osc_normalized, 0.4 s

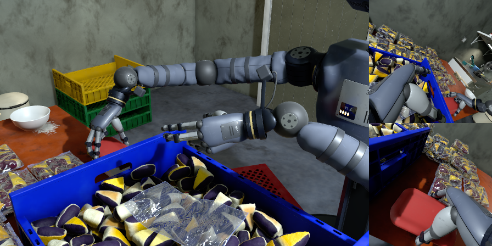R 644 -491 782, 0 18 -98, 100 0 0, 96, tips 15 -9 124, 24 103 125, 6 100 126, -10 43 56, -22 42 51. L 617 -162 980, -1 -95 -31, -100 1 0, 96, tips 15 12 123, 24 -106 124, 7 -107 125, -10 -40 66, -21 -39 60. Camera 1107 398 1352, -58 -68 -44, -75 66 -1

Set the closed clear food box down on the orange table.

[0.002, -0.002, -0.007, 0.000, 0.000, 0.000, -1.00, -0.001, -0.110, -0.022, 0.007, 0.047, -0.012, -0.002, 0.065, -0.005, 0.000, 0.000, 0.000, 0.000, 0.000, 0.000, 0.000, 0.000, 0.000, 0.000, 0.000, 0.000, -1.00, 0.000, 0.000, 0.000, 0.000, 0.000, 0.000, 0.000, 0.000, 0.000, 0.000, 0.000, 0.000, 0.000, 0.000, 0.000]
